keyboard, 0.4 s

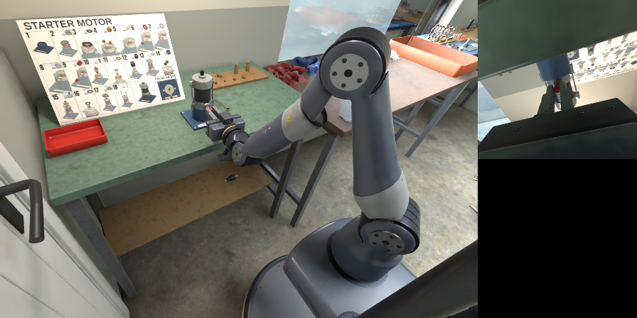R -50 435 678, -51 -1 86, -86 -1 -51, 13. Base. Camera 1353, 6 69 72, 100 -9 0

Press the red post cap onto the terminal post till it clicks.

> a2 f1 w2 x5
